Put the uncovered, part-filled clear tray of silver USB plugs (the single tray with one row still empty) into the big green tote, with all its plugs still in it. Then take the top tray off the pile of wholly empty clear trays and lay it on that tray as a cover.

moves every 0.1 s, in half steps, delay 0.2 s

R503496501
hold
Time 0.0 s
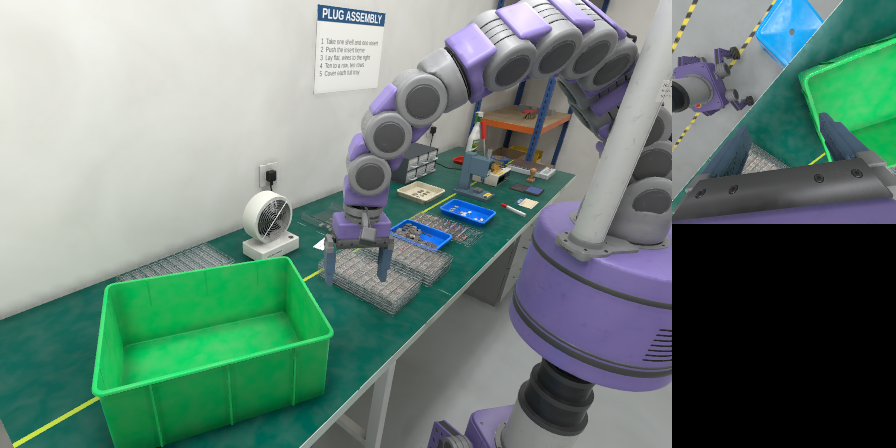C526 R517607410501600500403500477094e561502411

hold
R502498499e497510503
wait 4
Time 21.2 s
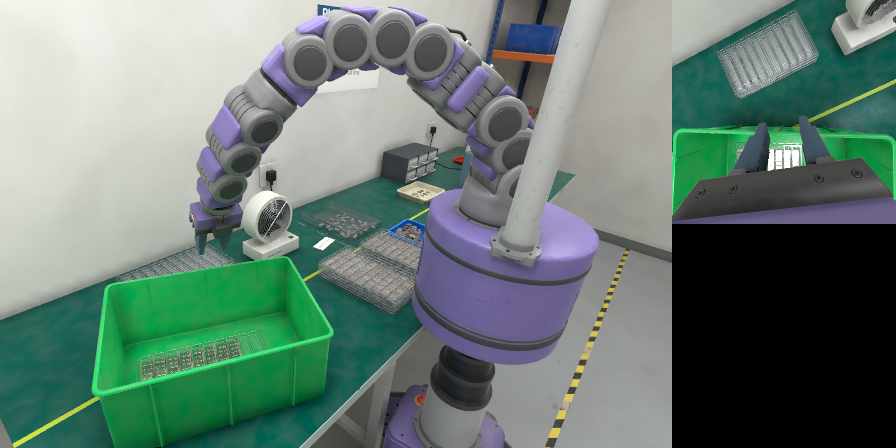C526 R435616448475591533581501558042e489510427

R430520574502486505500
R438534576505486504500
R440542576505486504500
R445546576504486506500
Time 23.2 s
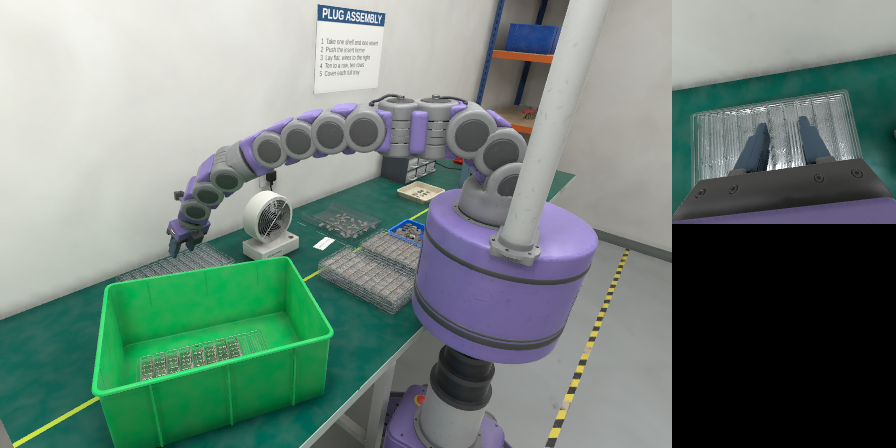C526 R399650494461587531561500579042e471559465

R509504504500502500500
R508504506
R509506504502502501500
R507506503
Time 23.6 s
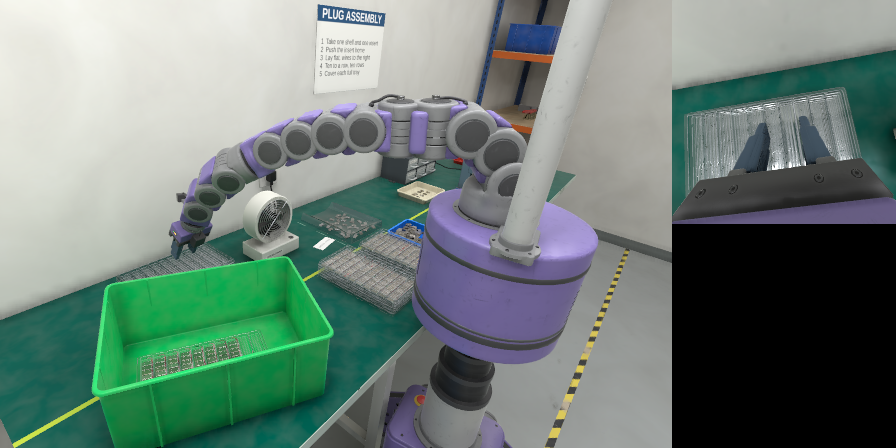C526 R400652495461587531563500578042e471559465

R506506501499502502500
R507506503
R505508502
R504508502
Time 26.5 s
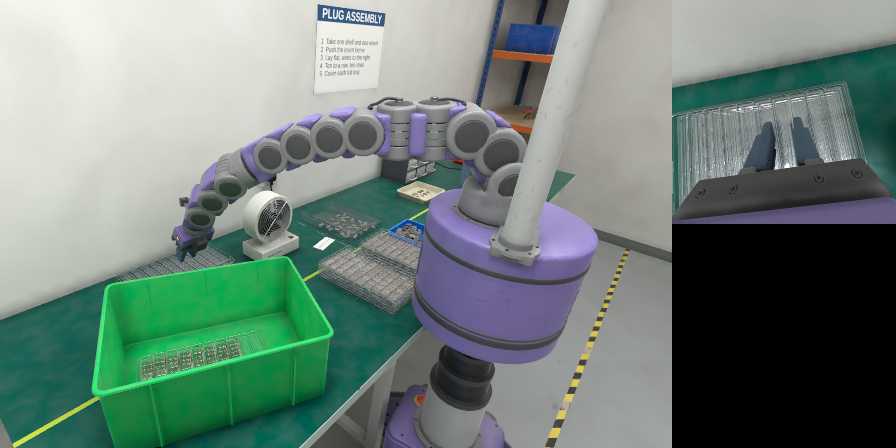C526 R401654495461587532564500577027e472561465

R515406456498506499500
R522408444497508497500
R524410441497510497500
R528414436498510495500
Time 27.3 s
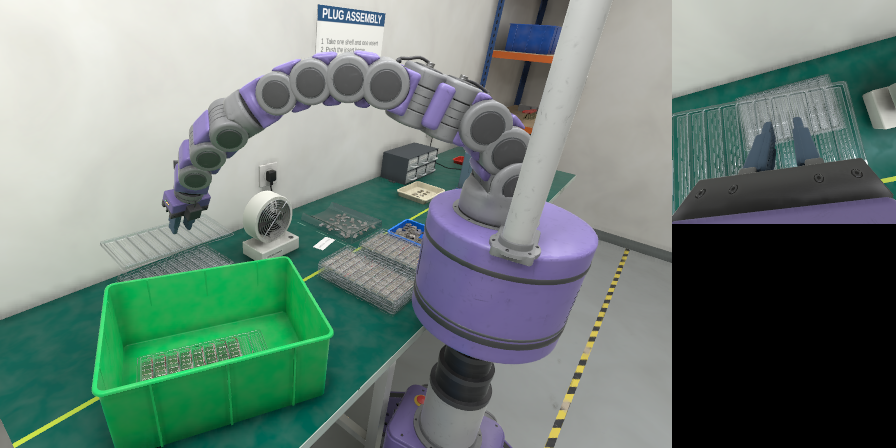C526 R408620476465588533570501571027e476526450

R553490403499516497500
R559498406499516497500
R561496406499518497500
R563496410500518500500
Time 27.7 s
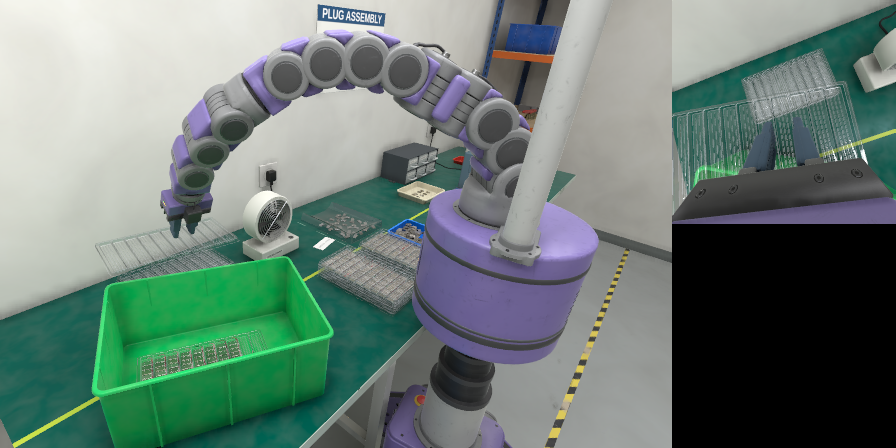C526 R418614456470588536577500563027e481517434

R568500410502516501500
R574502415503516499500
R573498418503516499500
R568498429502516501500
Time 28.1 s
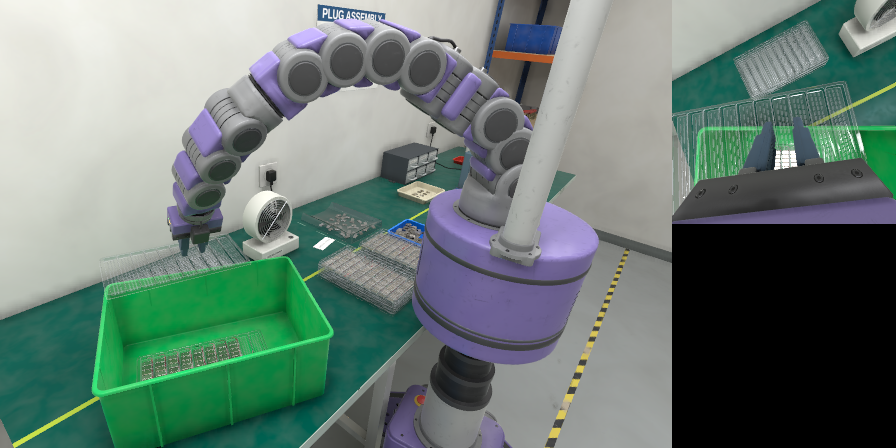C526 R431614437474588540585500553027e488514417

R561498441502514501500
R547498457502510501500
R535498470502508501500
R520498485
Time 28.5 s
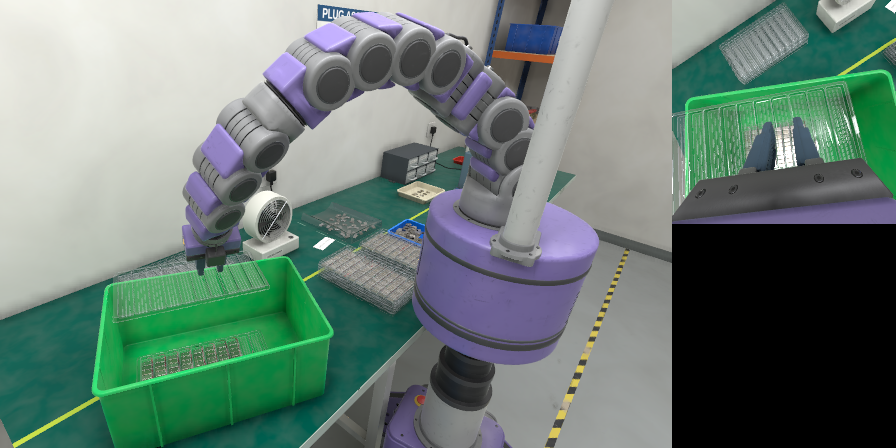C526 R443614423478587544589500545027e497513402

hold
hold
hold
hold
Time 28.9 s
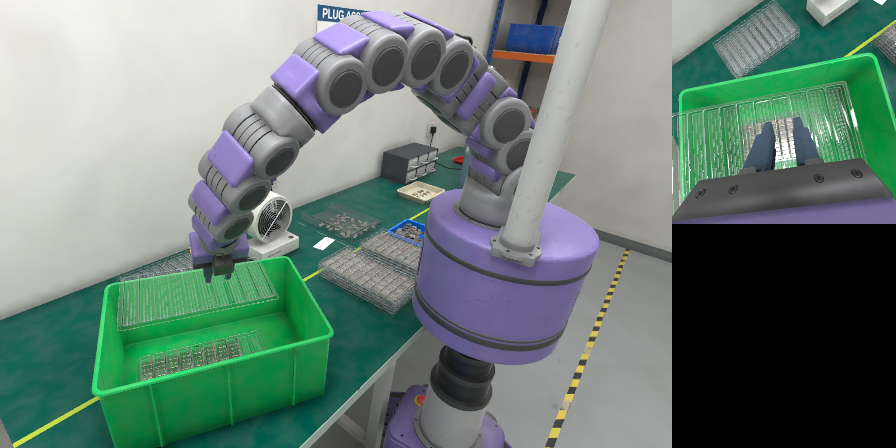C526 R449614417480586546591500541027e500513397

R504496502
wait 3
R504518500
R503542499
R502566501
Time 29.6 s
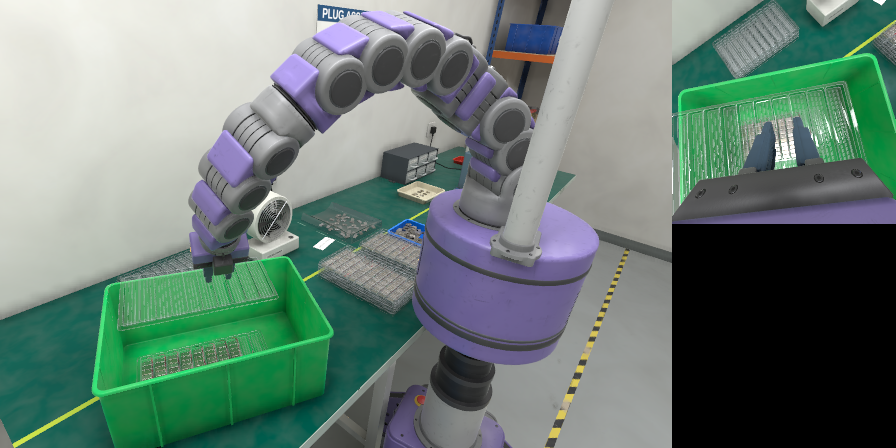C526 R449614417480587546591500541027e500513397

R501582503
R504592502
R501588498e475576498
R502590496e476582500
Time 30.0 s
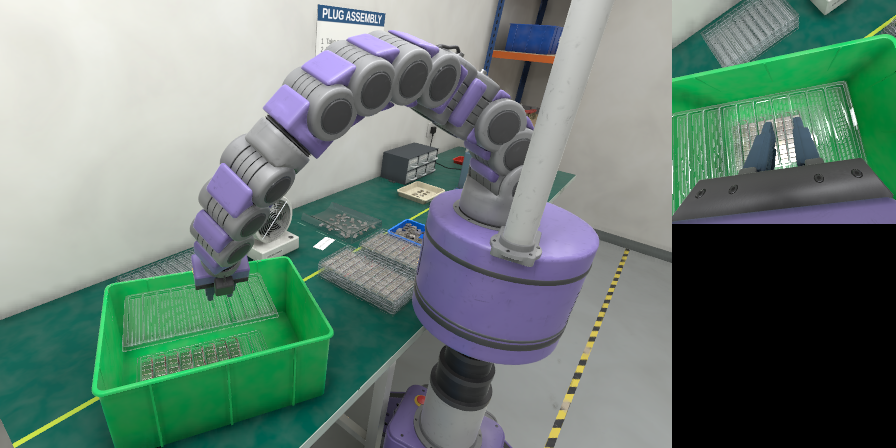C526 R449628417480586546591499540027e496525397

R503586497
R504578502
R503564503
R503552499
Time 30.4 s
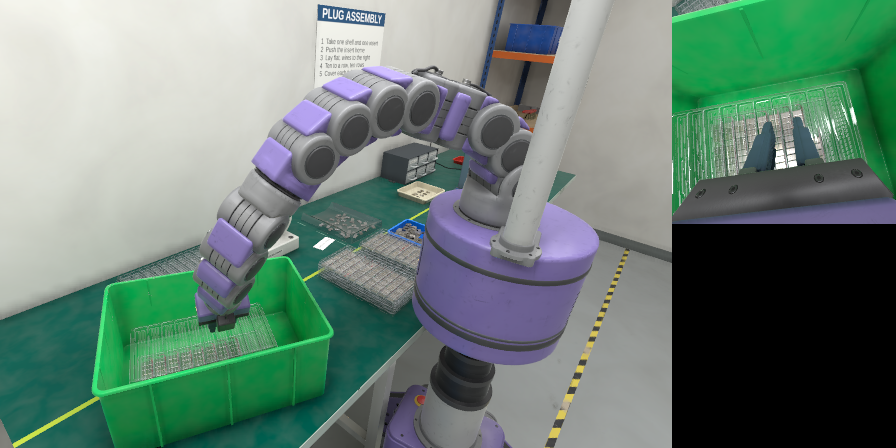C526 R449648417480586546591499541027e491542398

R500538500
R504528502
R504518502
R502508501
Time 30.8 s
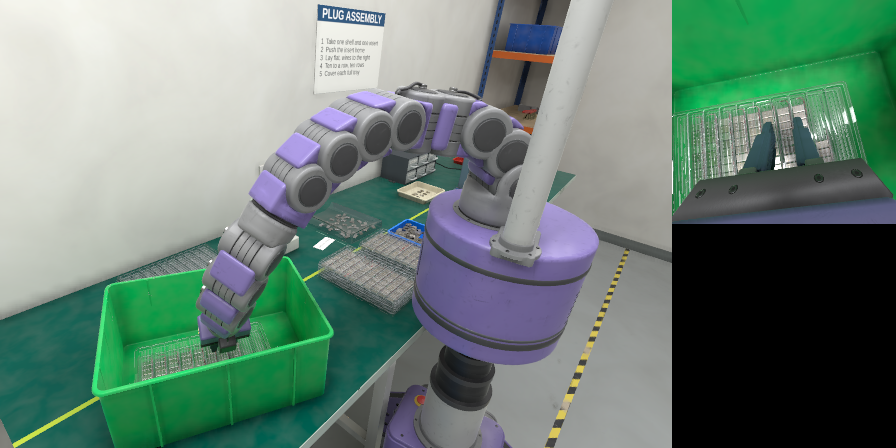C526 R448661417480586546591500541027e490554400

R502502501
hold
hold
R502496501500500500510
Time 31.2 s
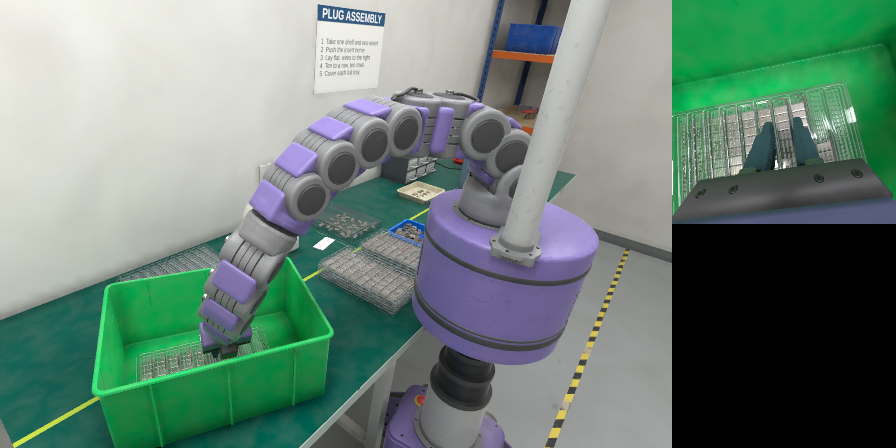C526 R449664417480586546591500541027e489557400

R502496501500500500506
hold
hold
R503492499
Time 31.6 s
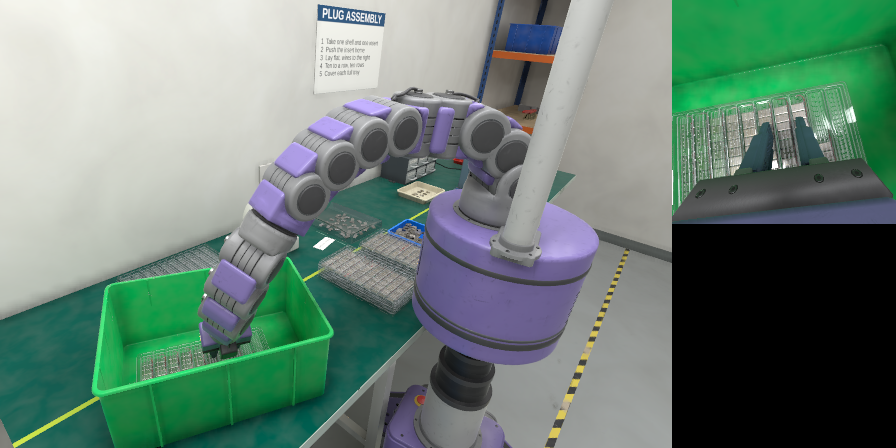C526 R449664417480586546591500541033e489557400

R502480501
R502456501
R502428501
R504410502500500500527
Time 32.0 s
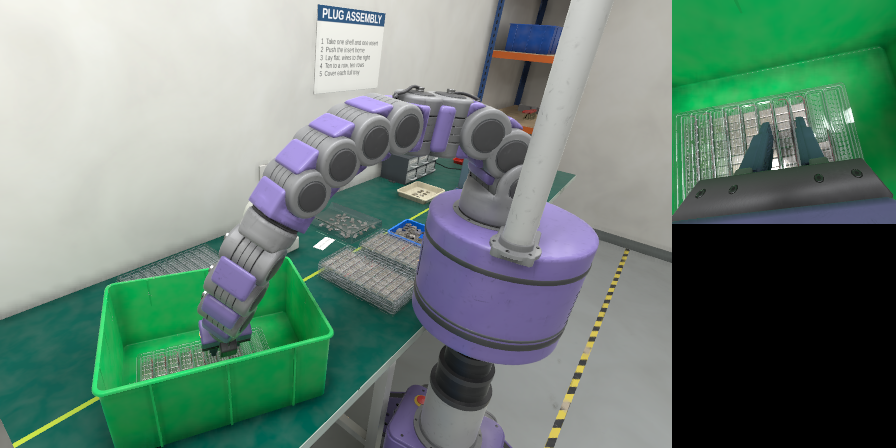C526 R449661417480586546591500541033e489555400

R502402501
R504404502
R502404501
R503404499
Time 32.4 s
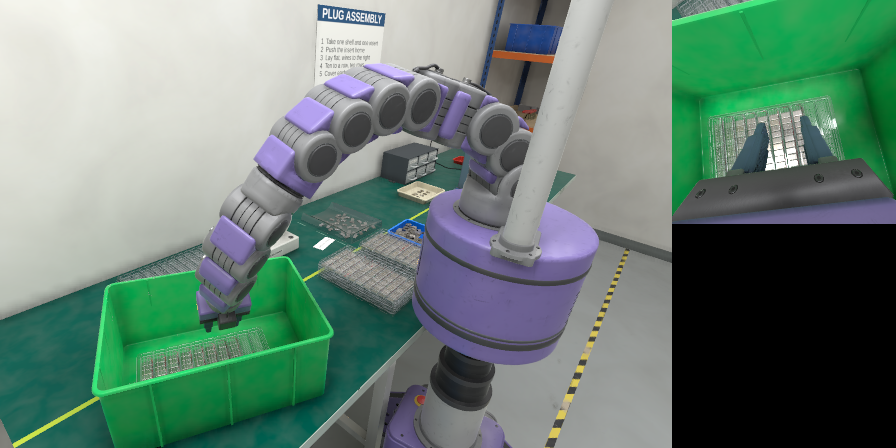C526 R449643417479587545591500541050e493539398

R503404499
R504412502
R502422501
R502438501
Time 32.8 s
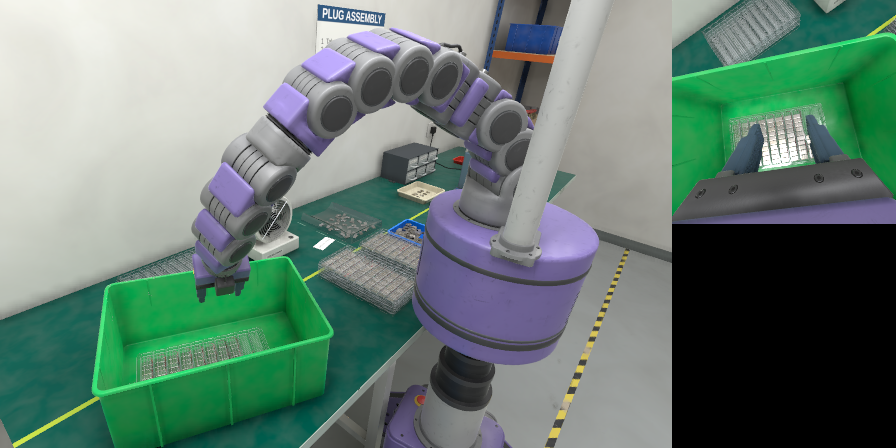C526 R449625417479587545591500541060e497522397

R500452500
R502470501
R504486502
hold
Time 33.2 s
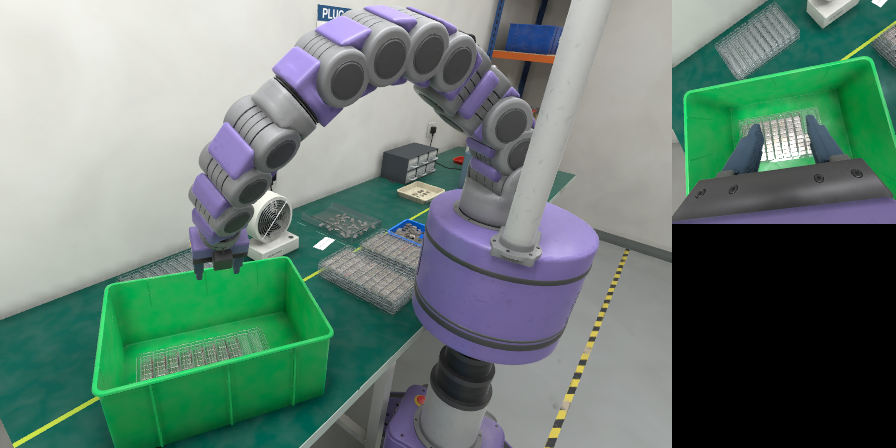C526 R449611417479587545591500541060e500511398

hold
hold
hold
hold
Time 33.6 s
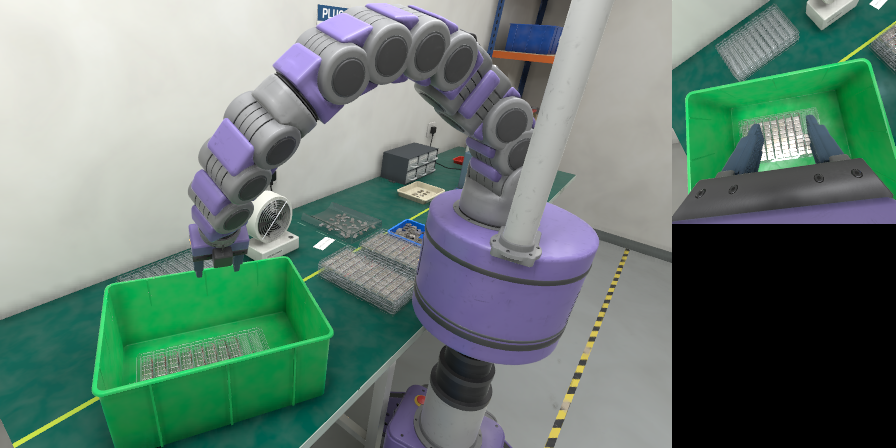C526 R449610417480587546591500541060e500510398

hold
hold
hold
hold
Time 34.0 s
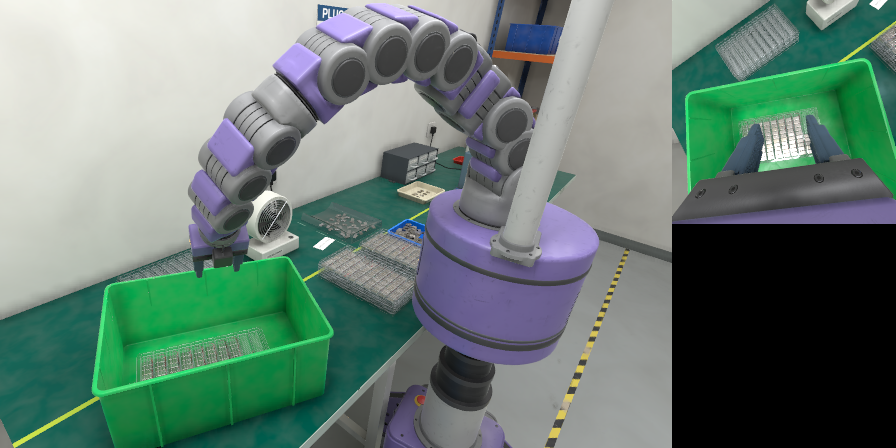C526 R449610417480587546591500541060e500510398

done
